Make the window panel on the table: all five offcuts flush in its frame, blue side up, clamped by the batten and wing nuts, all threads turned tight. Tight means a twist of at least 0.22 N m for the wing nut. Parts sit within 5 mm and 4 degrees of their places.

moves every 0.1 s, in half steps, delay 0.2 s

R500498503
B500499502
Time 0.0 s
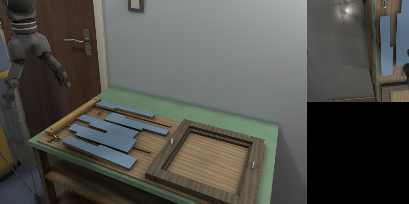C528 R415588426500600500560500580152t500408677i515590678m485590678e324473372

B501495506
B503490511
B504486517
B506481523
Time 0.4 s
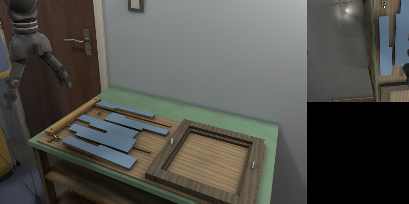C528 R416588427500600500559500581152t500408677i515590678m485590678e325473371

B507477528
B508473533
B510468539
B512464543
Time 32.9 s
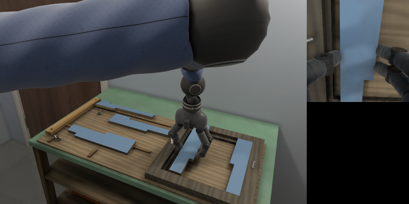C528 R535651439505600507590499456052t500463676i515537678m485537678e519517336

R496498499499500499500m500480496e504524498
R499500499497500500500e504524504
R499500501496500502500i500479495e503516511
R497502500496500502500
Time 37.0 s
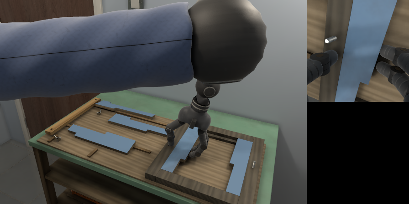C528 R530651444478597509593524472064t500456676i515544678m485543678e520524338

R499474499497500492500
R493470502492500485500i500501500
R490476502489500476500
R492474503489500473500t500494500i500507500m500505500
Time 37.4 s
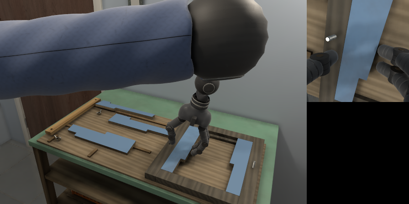C528 R530648443482598508594520472063t500456676i515541678m485543678e520522337

R492468503491500478500
R493472502494500486500
hold
R497496500499500499500
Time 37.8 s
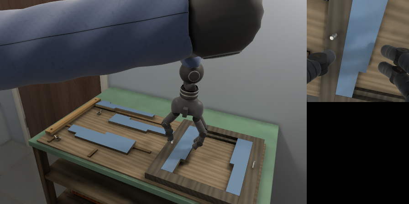C528 R529642444499600501596502471073t500451676i515547678m485546678e519516342

hold
hold
Rt500498501i500503501m500503501
Rt500487504i500513503m500513503
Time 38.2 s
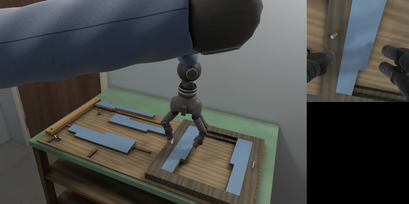C528 R529642444500600500596500471074t500451676i515548678m485547678e519515343

Rt500472504i500525503m500525503
Rt500467501i500535500m500536500
Rt500474498i500525498m500526498
Rt500486497i500518496m500518496
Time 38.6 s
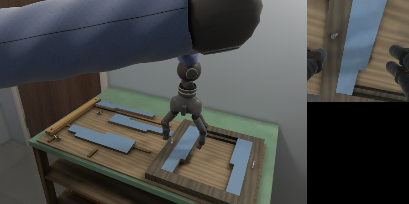C528 R529642444500600500596500471113t500430681i515566681m485566682e519515343

Rt500491497
Ri500505499
Rt500498499
R497492500t500508500i500491500m500491500
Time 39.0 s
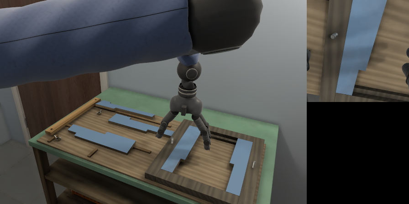C528 R529642444500600500596500471152t500409677i515589678m485589678e519515343

R496482502t500512500i500488500m500487500
R487478502t500511500i500489500m500488500
R475478504t500509499i500489499m500489499
R463484507500502500500t500507500i500489500m500488500
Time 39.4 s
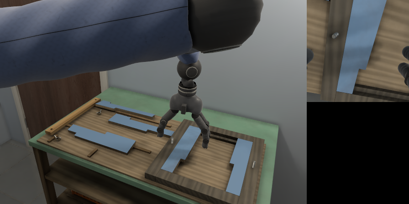C528 R529640444500600500596500471143t500416677i515582679m485581678e519514343

R456488508500506500500t500506500i500489500m500488500e499494513
R452490510499514501500t500506500i500488500m500487500
R445492512500520503500t500507500i500488500m500488500
R440496512500528503500t500508500i500488500m500488500
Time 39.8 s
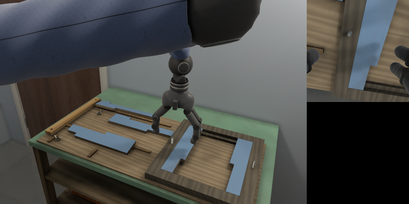C528 R522637445500600500595500469119t500426677i515569678m485567678e518512343

R438496510500536503500t500509499i500488500m500488500
R437496512503542503500t500509500i500488499m500488496
R437498512504544504500t500509499i500488493m500488490
R437498512504546504500t500510500i500488488m500488485e502512504
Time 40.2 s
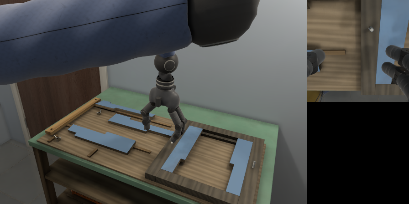C528 R509637448498600501584502446092t500437677i515552678m485550678e519513346

R438498513502546504500t500510500i500493491m500495493
R437496512503544503500t500511496i500496492m500497493
R437496512503546503500t500512490i500497494
R438496510504546504500t500512486
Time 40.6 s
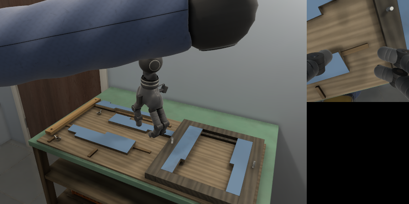C528 R495637451497600504561505421067t500448676i515538667m485537665e519514347

R437498512504546504500t500509494i500498499m500498499
R437498512504546501500t500508501i500493497m500493498e501508520
R435498513504546501500t500498502i500500499m500500501e499502524
R435498513504546501500t500499495m500502501
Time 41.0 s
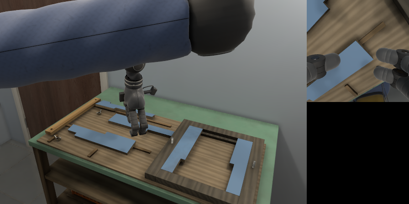C528 R482637454497600508530509405050t500463665i515535662m485535662e519517350

R437498512504546501500t500498495i500504501
R438498510504546501500
R437498512504544498500t500500498
R437498512504542498500
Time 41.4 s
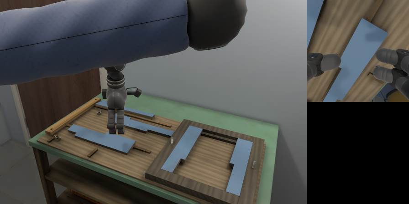C528 R468637457501599512495512401050t500463662i515535662m485535662e519517357

R437500512503538500500e492496555
R440502512503530500500
R447506513501520499500
R452512510500514500500
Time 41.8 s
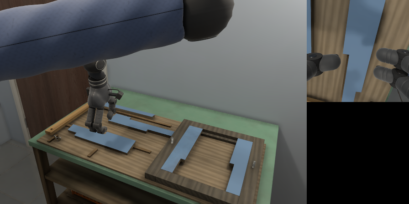C528 R455637459505599514465515407050t500463661i515536662m485535662e518517369

R462518511500508500500
R475522509
R489524506
R497518503
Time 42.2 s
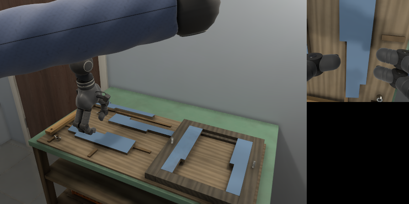C528 R446641462507599514457515411050t500463660i515536662m485535662e515518382

R497508500
hold
hold
hold
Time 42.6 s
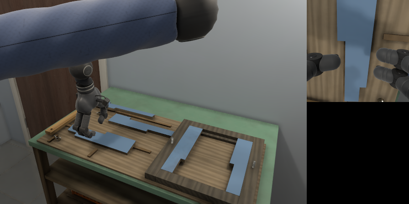C528 R445644462507599514457515411050t500463660i515536662m485535662e515522385

hold
hold
R499498499
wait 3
R499520501500502500500
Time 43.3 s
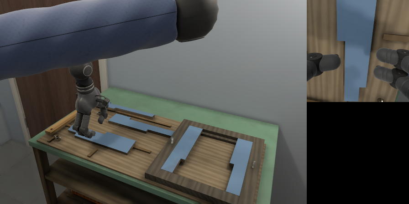C528 R445644462507599514457515411050t500463660i515536662m485535662e515522384

R500540506e504532504
R502546507e504534504
R502542507e504534501
R499532504e506530497
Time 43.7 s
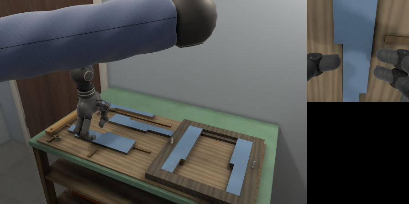C528 R446650463507599514456515411050t500463660i515536662m485535662e515525385

R499522501e504522496
R499510501e505512491
Re503506494
R499496501
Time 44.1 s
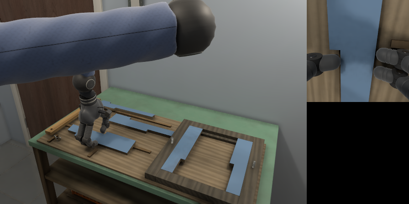C528 R446657464507599514456515411050t500463660i515536662m485535662e515530387

hold
Rt500504498i500496498m500496498
Rt500505498i500495498
Rm500496498
Rt500498500i500495499m500495499
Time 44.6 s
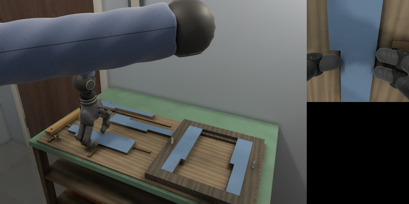C528 R446657464507599514456515411049t500464660i515535661m485535662e515531387

Rt500499500i500498499m500498499
Rt500504499i500496498m500495498
Rt500509497i500494497m500494497
Rt500510497i500494498
Rt500510496i500493498m500493498
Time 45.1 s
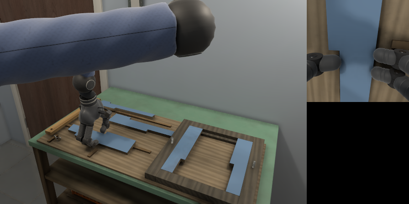C528 R446657464507599514456515411044t500464659i515531660m485531660e515531387

hold
hold
R497476500m500492497
R499452499
R507428498500502500500
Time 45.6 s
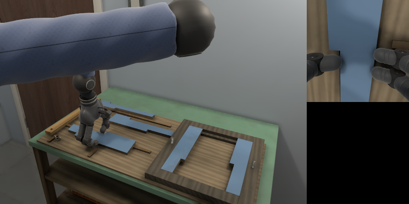C528 R446657464507599514456516411044t500465659i515532660m485532660e515531387

R520416494500506500500e503444459
R552420486499518501500e509446429
R584440478496530502500e514464412
R608466473494542503500e515488408
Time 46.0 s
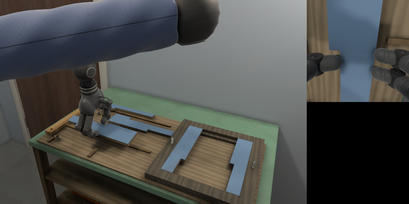C528 R449643463507599514454516412044t500465659i515532660m485532660e516521382

R615486471494550503500e514502415
R617496472496554502500e510506425
R615496471496556502500e502478436
R616496469496558504500e498476443
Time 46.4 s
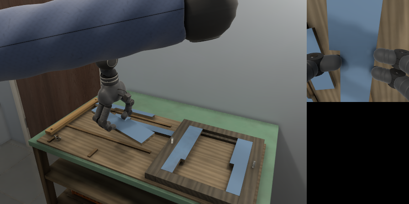C528 R471635458507599509430512429044t500465659i515532660m485532660e518517363

R616494469496558504500e502498445
R618498468497556503500e504516449
R618498471497556503500e504516455
R618496471499556504500e503520459
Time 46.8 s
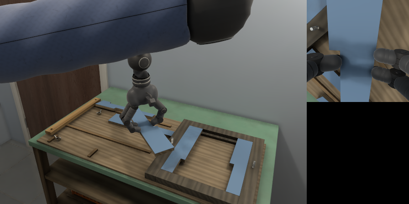C528 R497635451506600503406507465044t500465659i515532660m485532660e519514350

R616494469500556503500e502518466
R615496471500556503500e502516472
R615496471500552503500e502516480
R616498469500544503500e502518486
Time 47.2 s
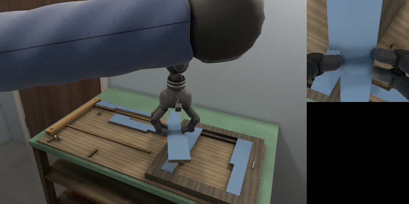C528 R524636444502600500400502508044t500465659i515532660m485532660e519517340

R611502470500532500500e503518494
R595514474501520499500e503518503
R572524482500508497500
R538530489500502497500
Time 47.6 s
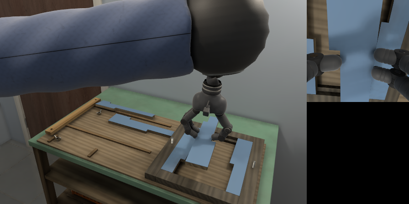C528 R550636437498600500408498540044t500465659i515532660m485532660e520520337

R511530497
R500518500
hold
hold
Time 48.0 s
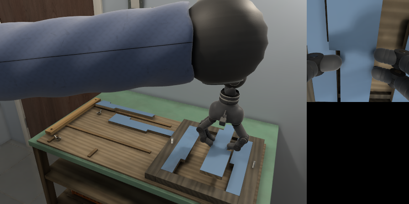C528 R560643434498600501410498544044t500465659i515532660m485532660e520524338

hold
hold
hold
R505508491493500502500
R514520485489500503500
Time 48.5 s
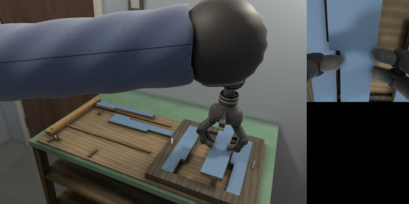C528 R561644434499600501410499544044t500465659i515532660m485532660e520524338

R511522491492500503500
R506518497
R500514497
R497512500
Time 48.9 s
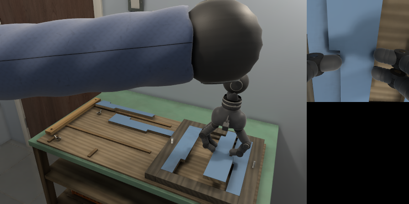C528 R563648432497600496410499544044t500465659i515532660m485532660e521526342

R497508503
R499506504
R500502506
R499498504
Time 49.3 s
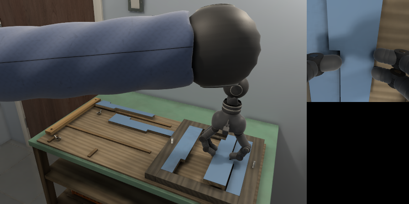C528 R563652432497600495410499544044t500465659i515532660m485532660e521528344

R497498503
R497498500501500499500
R497500500504500498500
R497500500506500497500
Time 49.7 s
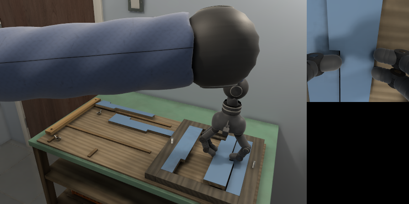C528 R564653433497600495410499544044t500465659i515532660m485532660e521528344

R500500497
R501498496
R500498497501500499500
hold
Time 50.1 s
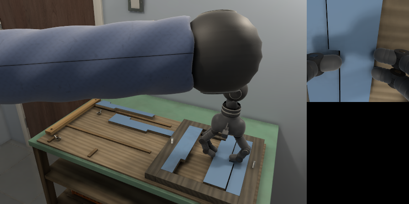C528 R564654433498600498410499544044t500465659i515532660m485532660e521529341

R496496499
hold
hold
hold
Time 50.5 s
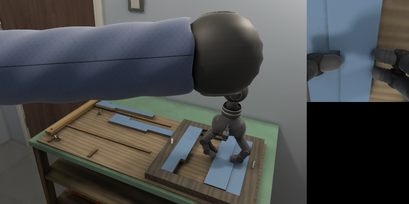C528 R564654432499600499410500544044t500465659i515532660m485532660e521529340

Rt500505498i500496499m500496499
Rt500499500i500499500m500499500
Rt500499502i500502500m500502500
hold
Rt500499501i500504501m500504501
hold
R497496500i500502501m500502501
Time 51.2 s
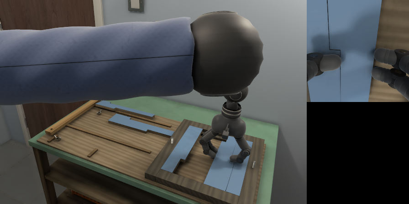C528 R564654432499600499410500544046t500464661i515533660m485533660e521529340

R497494500
R497480500e499490504
R497458500
R486438509500504500500
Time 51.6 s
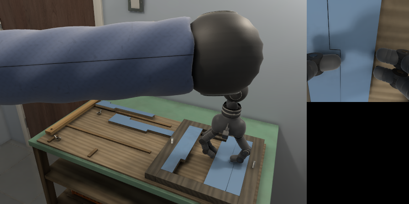C528 R564654432499600499410500544049t500464661i515535661m485535661e521529340

R467426521500512500500
R442434539500526500500
R418458555500540500500e497468533
R404480567499552501500e497470544
